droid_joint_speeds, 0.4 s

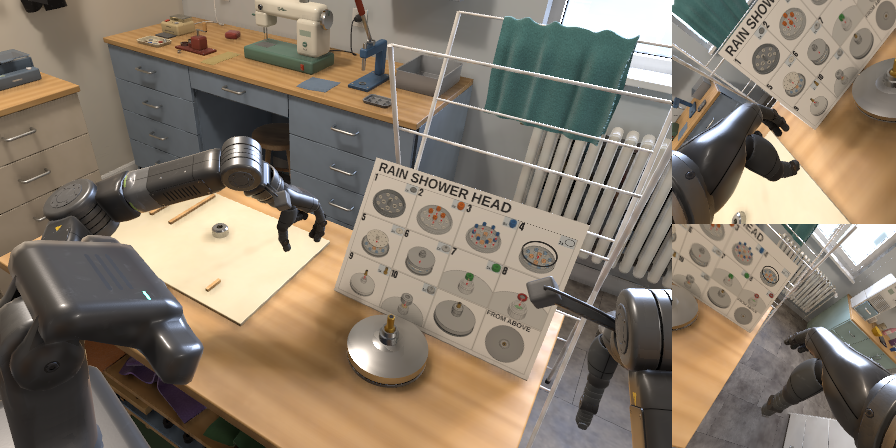R joints 109 49 -58 88 -101 97 -158, 557 -276 254, 0 0 -100, 97 24 0, 96, tips 15 -12 123, 21 106 124, 4 106 125, -13 107 122, -28 104 102. L joints 110 59 -79 101 78 -78 35, 556 279 149, 0 -1 -100, -99 13 -1, 50, tips 15 -15 125, 24 -79 126, 6 -79 126, -10 -40 66, -22 -39 60. Torso joints 191. Base. Camera 61 -323 748, 57 58 -58, 73 -68 3

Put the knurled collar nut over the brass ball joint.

[-0.01, 0.00, 0.00, 0.00, 0.00, -0.01, 0.00, 0.00, 0.000, 0.000, 0.000, 0.000, 0.000, 0.000, 0.000, 0.000, 0.000, 0.000, 0.000, 0.000, 0.000, 0.000, 0.000, -0.03, 0.44, 0.03, -0.30, 0.12, 0.07, -0.54, 0.48, 0.000, 0.000, 0.000, 0.000, 0.000, 0.000, 0.000, 0.000, 0.000, 0.000, 0.000, 0.000, 0.000, 0.000, 0.000, 0.004, 0.000, 0.000, 0.000]
